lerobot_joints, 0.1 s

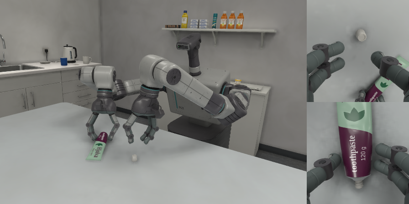R joints 107 14 -54 55 -115 96 -92, 800 -47 21, 26 19 -95, 59 -81 0, 43, tips 0 -31 146, 12 30 147, -12 28 146. L joints 112 14 -44 42 -122 109 2, 806 139 74, 13 -14 -98, 93 -32 17, 34, tips 0 26 145, 12 -25 146, -12 -25 146. Torso joints 82. Camera 1306 567 395, -77 -57 -28, -61 79 4
{"right_j1.pos": 106.9, "right_j2.pos": 13.9, "right_j3.pos": -54.5, "right_j4.pos": 55.0, "right_j5.pos": -114.8, "right_j6.pos": 95.6, "right_j7.pos": -91.8, "right_grip.pos": 34, "right_thumb_x.pos": 0.0, "right_thumb_y.pos": -30.5, "right_thumb_z.pos": 145.6, "right_index_x.pos": 11.5, "right_index_y.pos": 30.0, "right_index_z.pos": 146.7, "right_middle_x.pos": -11.5, "right_middle_y.pos": 28.4, "right_middle_z.pos": 146.2, "left_j1.pos": 111.8, "left_j2.pos": 13.5, "left_j3.pos": -43.8, "left_j4.pos": 42.4, "left_j5.pos": -122.1, "left_j6.pos": 109.0, "left_j7.pos": 1.8, "left_grip.pos": 27, "left_thumb_x.pos": 0.0, "left_thumb_y.pos": 25.7, "left_thumb_z.pos": 145.1, "left_index_x.pos": 11.5, "left_index_y.pos": -25.1, "left_index_z.pos": 146.3, "left_middle_x.pos": -11.5, "left_middle_y.pos": -24.7, "left_middle_z.pos": 146.4, "t1.pos": 81.9}

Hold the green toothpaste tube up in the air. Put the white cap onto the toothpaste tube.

{"right_j1.pos": 110.5, "right_j2.pos": 9.1, "right_j3.pos": -55.9, "right_j4.pos": 45.4, "right_j5.pos": -114.9, "right_j6.pos": 99.7, "right_j7.pos": -95.0, "right_grip.pos": 39, "right_thumb_x.pos": 0.0, "right_thumb_y.pos": -33.6, "right_thumb_z.pos": 145.6, "right_index_x.pos": 11.5, "right_index_y.pos": 31.8, "right_index_z.pos": 146.6, "right_middle_x.pos": -11.5, "right_middle_y.pos": 36.4, "right_middle_z.pos": 146.2, "left_j1.pos": 117.0, "left_j2.pos": 6.7, "left_j3.pos": -46.6, "left_j4.pos": 28.2, "left_j5.pos": -126.6, "left_j6.pos": 108.6, "left_j7.pos": 7.1, "left_grip.pos": 27, "left_thumb_x.pos": 0.0, "left_thumb_y.pos": 25.7, "left_thumb_z.pos": 145.1, "left_index_x.pos": 11.5, "left_index_y.pos": -25.3, "left_index_z.pos": 146.2, "left_middle_x.pos": -11.5, "left_middle_y.pos": -24.6, "left_middle_z.pos": 146.2, "t1.pos": 82.0}
